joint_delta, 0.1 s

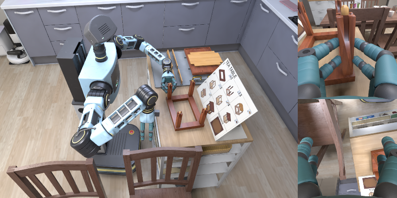R joints 1 98 31 123 -65 111 130, 323 -346 238, 0 0 -100, 0 100 0, 112, tips 19 -66 131, 19 66 131, -19 66 131, -19 -66 131. L joints 40 58 -59 109 146 -39 0, 435 39 96, 9 -99 -14, -100 -9 -3, 18, tips 19 15 130, 19 -19 131, -19 -17 131, -19 17 131. Torso joints 618. Base. Camera 369 -906 1076, -5 66 -75, 100 7 0

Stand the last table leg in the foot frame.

R497508500495504495497500 L497495493490494497497485t500476487i500538477m500536477r500464478 T499 B500500500
